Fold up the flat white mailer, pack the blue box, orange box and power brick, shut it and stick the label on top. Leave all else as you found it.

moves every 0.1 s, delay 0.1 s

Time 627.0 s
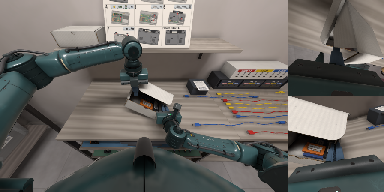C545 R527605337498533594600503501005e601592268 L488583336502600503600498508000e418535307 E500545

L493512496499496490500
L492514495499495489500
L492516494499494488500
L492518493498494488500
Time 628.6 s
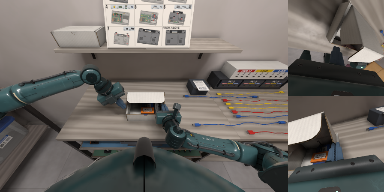C545 R527605337498532595600503502002e601592269 L472597327540592504588461525000e387550286 E500545

L488487499500504508500
L496495500
hold
hold
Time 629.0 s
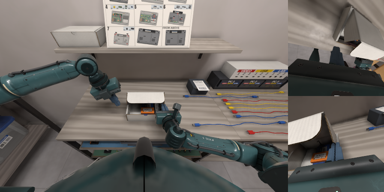C545 R527605337498532595600503502002e601592269 L467591327530595503593470520000e387545287 E500545

L501486506501506506500
L502471513501511512500
L505466517501513513500
L509471517501512512500
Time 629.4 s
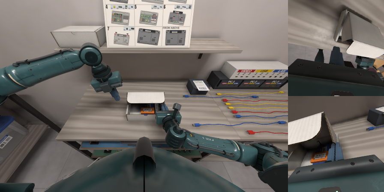C545 R526605337498532595600503502002e601592269 L467583330519598501598481510000e391541292 E500545

L522483520501507510500
L537494523501503507500
L545500524500501506500
L546503524500500505500
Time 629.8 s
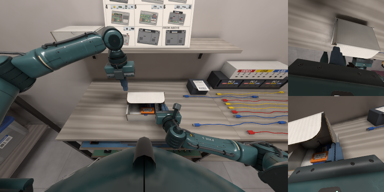C545 R527605337498532595600503502002e601592269 L479576339506600500600494500000e408535303 E500545

L538508519500500504500
L526514513501500503500e531499507
L513521507
R501501500500500500512 L504523503
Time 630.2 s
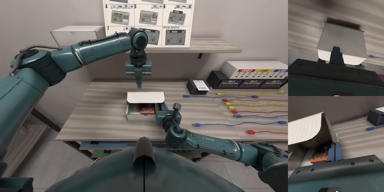C545 R526604337498532595600503502002e601591269 L493580347500600500600500500000e428533310 E500545

L500515501
L500505500
hold
R499499498
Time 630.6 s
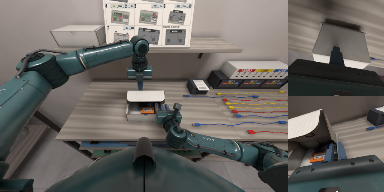C545 R527604337498532595600503502014e601591268 L493585347500600501600500500000e429536310 E500545

R499494486
R500490473499500500486
R500490470498500499500e502501493
R498492475496499498500
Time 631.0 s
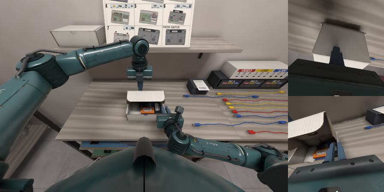C545 R527602331498533594600503502011e602592266 L493585347500600501600500500000e429536310 E500545

R494497487491498496500
R491501499487497493500
R489502505485496491500
R489503505484496491500
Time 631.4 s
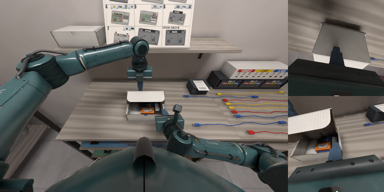C545 R525601325497544590600497505000e599593269 L493586347500600501600500500000e429536310 E500545

R490503504483496492500e482496523
R491503503484496492500e483495522
R494502502490497495500
hold
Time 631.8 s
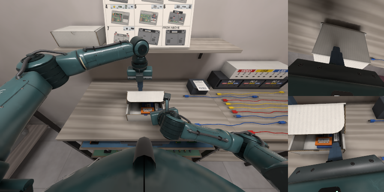C545 R520602327499566575598485514000e591592278 L493586347500600501600500500000e429536310 E500545

hold
R500507508
R500515516
R501519520
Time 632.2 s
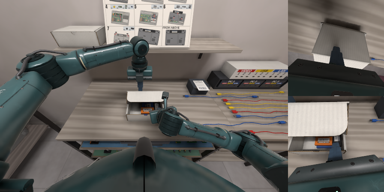C545 R520604328499567574598485515000e591592279 L493586347500600501600500500000e429536310 E500545

R501518520
R500517519
R500517517
R500515514
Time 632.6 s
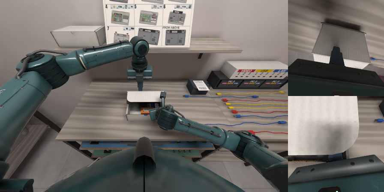C545 R520612337499567574598485515000e591592278 L493586347500600501600500500000e429536310 E500545

R500513510
R500512507
R500510506e500499501
R500506503e500498502
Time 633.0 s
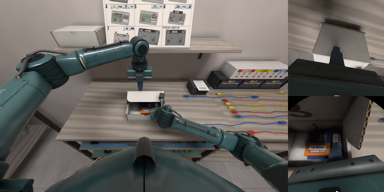C545 R520618342499567574598485515000e591593278 L493586347500600501600500500000e429536310 E500545

hold
hold
R500504500 L500501500
R500504500499500499510
R499504500499500499509
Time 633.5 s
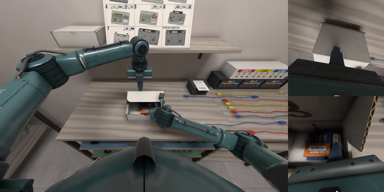C545 R519618343499566575598485514000e591592278 L493586347500600501600500500000e429536310 E500545

R497504500499500500513
R496505500
R496505500499500500512
R498505500
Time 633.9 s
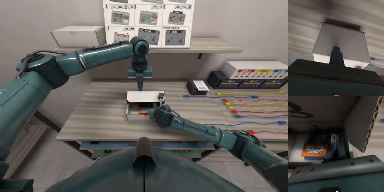C545 R519618343499566575598485514014e590592279 L493586347500600501600500500000e429536310 E500545

R497505501498500499508
R496505501
R497505501499500499500
hold
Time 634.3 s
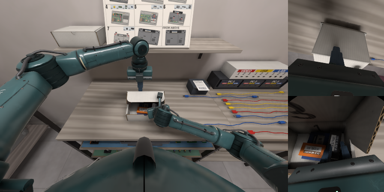C545 R517618343499567575598485514028e589593279 L493586347500600501600500500000e429536310 E500545

R499504500
R498498499
R496491495
R496482488
R498478480
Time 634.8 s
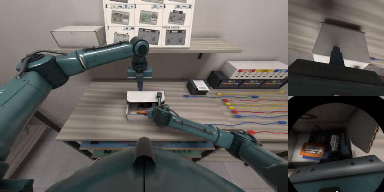C545 R517616342500567574598485514029e588593280 L493586347500600500600500500000e429536310 E500545

R499477476
R499478476500500500471
R498479477500499501500e498498503
R497482479501498501500e500497503
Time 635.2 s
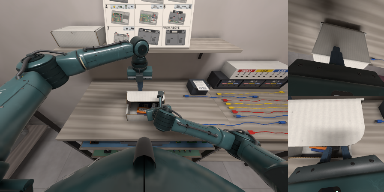C545 R516606332499567574598485514029e587593280 L493586347500600501600500500000e429536310 E500545

R494490483503493503500
R490498488505489505500
R489502490506486507500
R489503490506485507500
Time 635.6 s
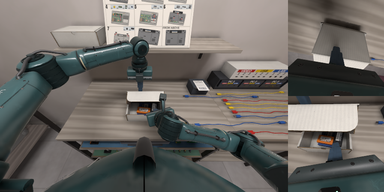C545 R514602325491564576597488521000e590592279 L493586347500600501600500500000e429536310 E500545

R488502489506485507500
R488503489506485507500
R489503489506485508500
R489503489506485508500
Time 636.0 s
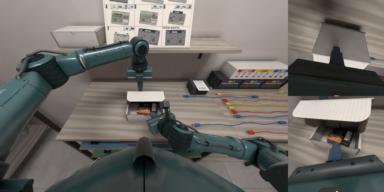C545 R508603320465554577590495544000e600590272 L493586347500600501600500500000e429536310 E500545

R489502488506484507500
R489502489506485506500
R493501493503491504500
R498501497501497502500
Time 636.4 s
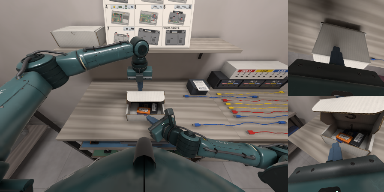C545 R504604315444542571578499563000e609587265 L493586347500600501600500500000e428536310 E500545

hold
hold
R500497500 L500503496
R499495500 L499507491
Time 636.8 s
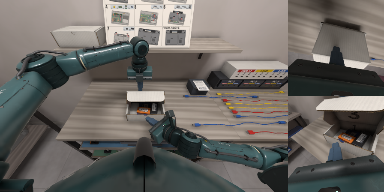C545 R503604315441540570576500565000e610586264 L493586347500600501600500500000e428536310 E500545

R499493500 L499510488
R500491500 L500512487
R500489500e501494507 L500513487
R500488500e501494508 L500513488500499500500
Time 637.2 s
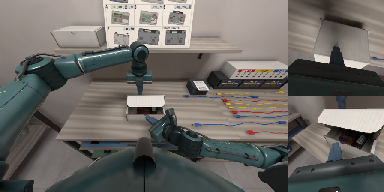C545 R503601315441541570576500565000e609586265 L493590343500600501600500500000e426538310 E500545

R500489503 L500513490
R500491507 L500512492
R500495511 L500507495
R500501515 L499504498
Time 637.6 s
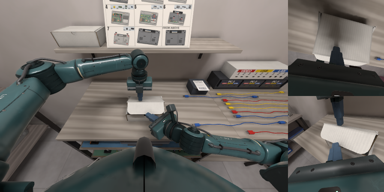C545 R503596316441541570576500565000e609584269 L493595338500600501600500501000e424541309 E500545

R500508516
R500513515
R501514514
R501513513
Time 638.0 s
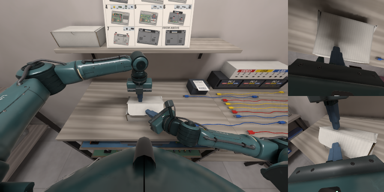C545 R503599322441540570576500565000e609583270 L493596338500600501600500501000e424541309 E500545

R501510510
R500508507
R500508504 L501502499
R500508502 L501505498
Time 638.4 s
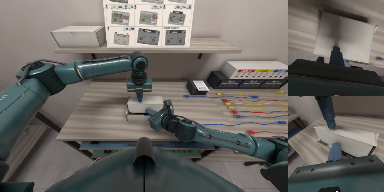C545 R503603327441540570576500565000e608584270 L493596338500600501600500501000e424542309 E500545

R500507500 L500508496
R500506500 L500509495
R500504500 L500510495
R500502499 L500511495
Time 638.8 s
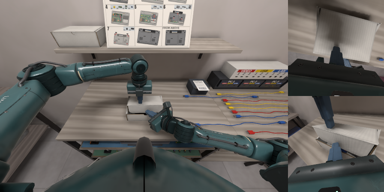C545 R503606327441541570576500565000e608585269 L493598337500600501600500501000e424543309 E500545

R500500498 L500511496
R500498496 L500510497
R500496485
R499495474e504503491 L500504498
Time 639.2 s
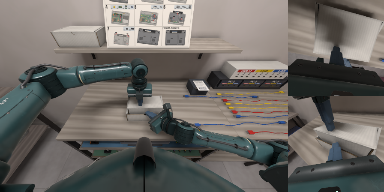C545 R503607326441541570576500565000e608585268 L493601335500600501600500501000e423545309 E500545

R499494471 L500506498
R500492477 L500511497
R500495486 L500513497
R500498495 L500513498
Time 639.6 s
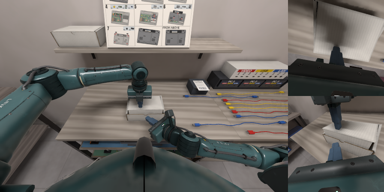C545 R503605316441541570576500565000e609587264 L493604334500600501600500501000e423546308 E500545

L500513498
L500513499
L500512499
L500510500
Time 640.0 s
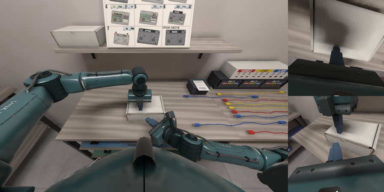C545 R503604313441541570576500565000e610587263 L493610333500600501600500501000e423549308 E500545

L500506500
hold
hold
R514500504505498495528 L499491500
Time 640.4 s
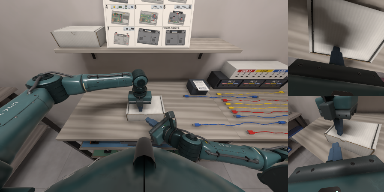C545 R503604313441540570576500565000e610587264 L493612334500600501600500501000e423550308 E500545

R529500508511496490500 L497480502499499500500e497487501
R535499509514495489500 L489479512
R534499509513495489500 L479486522
R533499509513495488500 L472493529
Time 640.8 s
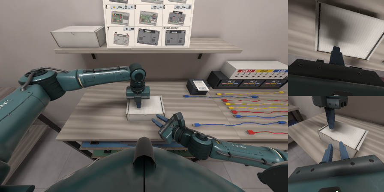C545 R515604316442537573571480567026e618579259 L489606337500600500600500501000e422547308 E500545

R534499509514495488500 L470495532
R534499509514495489500 L469496533
R534499509513496489500 L471496531
R534499509513496489500 L481498519
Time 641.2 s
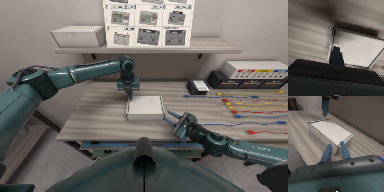C545 R527603320443532575562457566028e627567251 L478604349500600500600500501000e417545307 E500545

R534500510512496488500 L493499506
R536499512511498488500
R537499515510501487500 L501500500
R539499518509503486500
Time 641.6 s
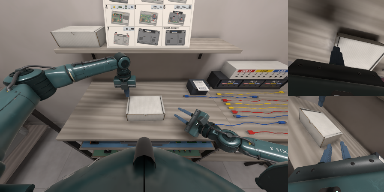C545 R542603325444528578549436559028e631557245 L473603353500600500600500502000e415545306 E500545

R540499521508505486500
R542499523507508486500 L500500500
R542498525507509486500
R542498525507509485500
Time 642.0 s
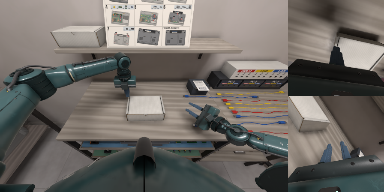C545 R562602335458529586536418545028e633551242 L473603353500600500600500502000e415545306 E500545

R543498524506509485500
R543498524506509485500
R543498524507509486500
R542498524507509486500
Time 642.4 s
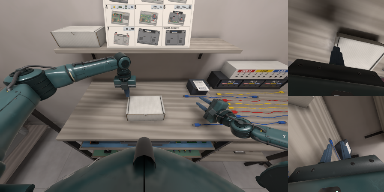C545 R581601346477527593521408532028e633549242 L473603353500600500600500502000e415545306 E500545

R542498523506509485500
R542497523506509485500e499504506
R539497521506508486500e498505509
R524498513504505492500
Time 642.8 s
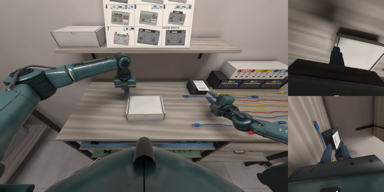C545 R599600356495521598504402521028e633551244 L473603353500600500600500502000e415545306 E500545

R508500504501502497500
hold
hold
hold
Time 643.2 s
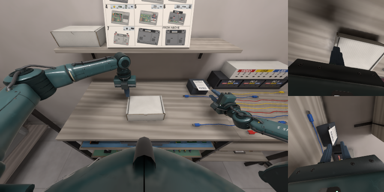C545 R603600358499519598500402519028e633552246 L473602353500600500600500502000e415545306 E500545

hold
R500510510
R500519520
R500521524
R499517523
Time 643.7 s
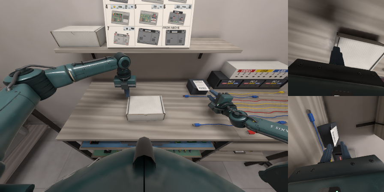C545 R603604362499519598500402519028e631556249 L473602353500600500600500502000e415545306 E500545

R499510521
R500504519
R500501518
R500500517
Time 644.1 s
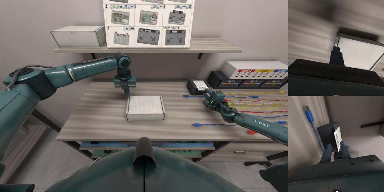C545 R603609372499519598500402519028e627564255 L473603353500600500600500502000e415545306 E500545

R500500510
R500500503500500500486
R500497500
R500494500500500500474
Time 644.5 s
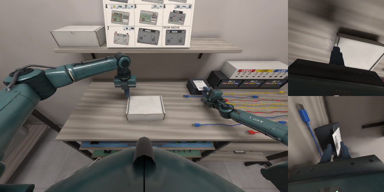C545 R603609376499519598500402519026e625566258 L473603353500600500600500502000e415545306 E500545

R500493500
R500493500
R500495500
R500497499
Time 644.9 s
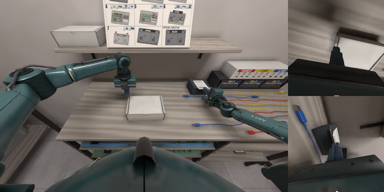C545 R603606377499519598500402519000e626564258 L473603353500600500600500502000e415545306 E500545

R500498499
R500498500
R500492500499500500500
R500485500
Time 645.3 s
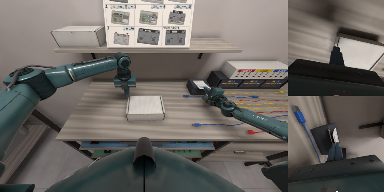C545 R603605377499519598500402519000e626564258 L473603353500600500600500502000e415545306 E500545

R500481499498500500500
R500481498
R501479494498500500500
R500478489497500500500
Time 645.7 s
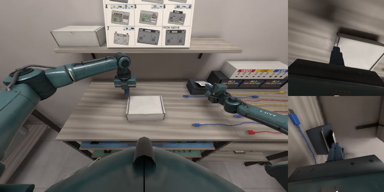C545 R603597376499522598500402522000e628558257 L473603353500600500600500502000e415545306 E500545

R500475485497500500500
R500476483
R500485489499500500500
R500496496
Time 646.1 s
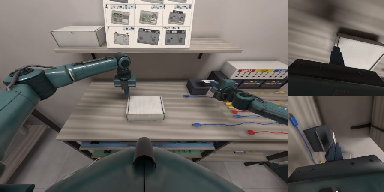C545 R603587370499525597499403525000e632549251 L473603353500600500600500502000e415545306 E500545

hold
hold
R479500494
R457500487
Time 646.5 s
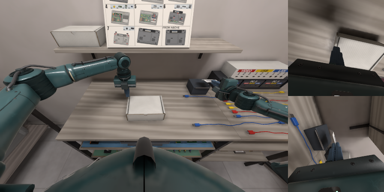C545 R603586369499526597499403526000e632548250 L473603353500600500600500502000e415545306 E500545

R447500484500499500500
R448500485e495507515
R448501485e493510519
R449500485
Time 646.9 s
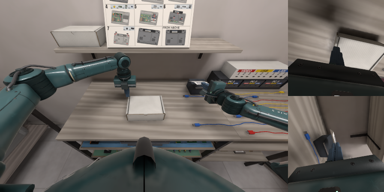C545 R586586363498526597499403526000e631551254 L473603353500600500600500502000e415545306 E500545

R449502484
R449500484
R448500484
R448501484
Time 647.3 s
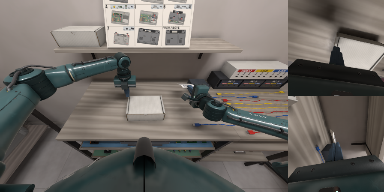C545 R563587356498526597499403526000e625559264 L473603353500600500600500502000e415545306 E500545

R448501484
R449500485e466525531
R449500485e462524530
R449500484e457523528
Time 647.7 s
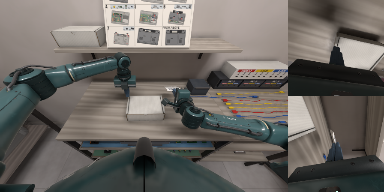C545 R538587348498526596500404526000e612571277 L473603353500600500600500502000e415545306 E500545

R449501484500499500500e453523525
R449500484e451521522
R451501484e449519517
R455503486e452515512
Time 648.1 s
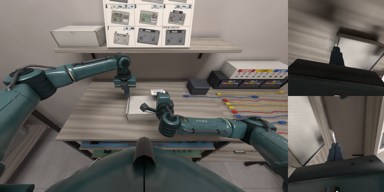C545 R516587341497526596499404526000e592581288 L473603353500600500600500502000e415545306 E500545

R468513489e467512504
R483521493 L504501500
R494526496 L522503501501500500500
R499527496 L542505502502499500500e533500510
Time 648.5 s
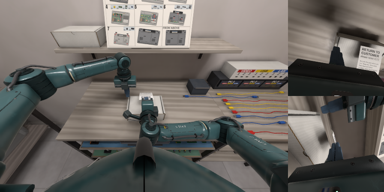C545 R502592336498526596499404526000e578587291 L473603353500600500600500502000e416545306 E500545

R501524495 L550507503502499500500e541500510
R501520493 L548508502502499500500
R500517494 L538511501
R500516495500500500500 L526514501
